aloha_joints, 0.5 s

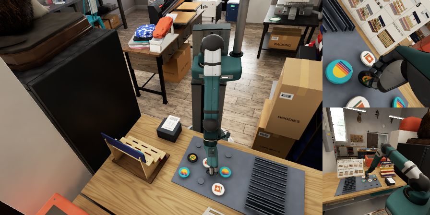R joints -4 55 94 -9 0, 692 64 942, 4 0 -100, 100 8 4, 12, tips 15 34 125, 24 60 126, 6 60 126. Torso joints 782. Base. Camera 1194 41 1845, -69 -26 -68, -23 96 -13
[-0.078, 0.957, 1.646, -0.150, 0.000, 0.12, 0.015, 0.034, 0.125, 0.024, 0.060, 0.126, 0.006, 0.060, 0.126, 0.782, 0.000, 0.000, 0.000]

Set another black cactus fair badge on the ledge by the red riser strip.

[-0.078, 0.957, 1.645, -0.149, 0.000, 0.00, 0.015, 0.040, 0.125, 0.024, 0.053, 0.126, 0.006, 0.054, 0.126, 0.782, 0.000, 0.000, 0.000]
